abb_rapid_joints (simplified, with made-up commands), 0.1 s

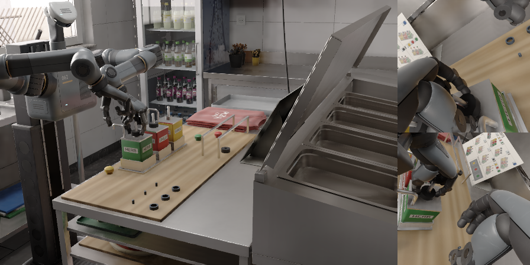R joints 82 100 -68 115 123 -61 -23, 528 -280 233, -2 -2 -100, 58 81 -3, 36, tips 17 21 124, 26 73 125, 6 73 125, -13 40 66. L joints 98 23 -82 104 64 -95 114, 506 -140 157, 0 1 -100, -97 -23 0, 19, tips 17 -22 124, 26 -72 125, 6 -44 75, -13 -40 66. Torso joints 636. Base. Camera 1389 -1451 649, -41 86 -31, 90 43 -2
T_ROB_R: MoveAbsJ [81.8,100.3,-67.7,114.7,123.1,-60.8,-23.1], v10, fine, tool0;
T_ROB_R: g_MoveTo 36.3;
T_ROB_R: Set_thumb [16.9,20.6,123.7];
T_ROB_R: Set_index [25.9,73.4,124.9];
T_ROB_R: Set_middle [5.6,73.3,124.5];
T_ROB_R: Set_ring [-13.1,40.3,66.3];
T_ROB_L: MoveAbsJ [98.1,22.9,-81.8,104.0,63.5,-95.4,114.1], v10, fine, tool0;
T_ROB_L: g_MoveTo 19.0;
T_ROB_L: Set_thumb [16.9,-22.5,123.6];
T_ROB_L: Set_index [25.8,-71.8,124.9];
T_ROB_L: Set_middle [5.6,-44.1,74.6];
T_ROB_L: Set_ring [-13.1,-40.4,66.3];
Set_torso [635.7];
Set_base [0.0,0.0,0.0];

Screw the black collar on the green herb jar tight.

T_ROB_R: MoveAbsJ [81.8,100.3,-67.7,114.7,123.1,-60.8,-23.0], v10, fine, tool0;
T_ROB_R: g_MoveTo 36.5;
T_ROB_R: Set_thumb [17.0,21.2,123.6];
T_ROB_R: Set_index [26.2,73.2,124.9];
T_ROB_R: Set_ring [-13.4,39.9,66.1];
T_ROB_L: MoveAbsJ [96.6,27.5,-82.0,108.2,59.9,-87.6,103.2], v200, fine, tool0;
T_ROB_L: g_MoveTo 3.0;
T_ROB_L: Set_thumb [17.8,-34.3,120.6];
T_ROB_L: Set_index [24.8,-59.5,121.8];
T_ROB_L: Set_middle [5.6,-44.1,72.1];
T_ROB_L: Set_ring [-13.1,-40.4,63.7];
